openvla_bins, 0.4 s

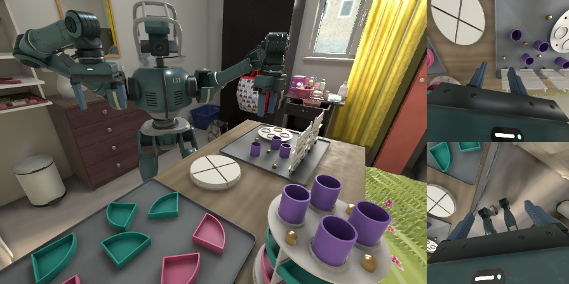R -334 -112 584, -2 89 46, -100 1 -5, 110. L 183 -107 667, -2 89 46, 79 -27 55, 45. Base. Camera 1240, 2 -89 -46

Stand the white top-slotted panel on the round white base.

128 128 128 128 128 128 255 146 132 131 129 77 102 66 128 128 128
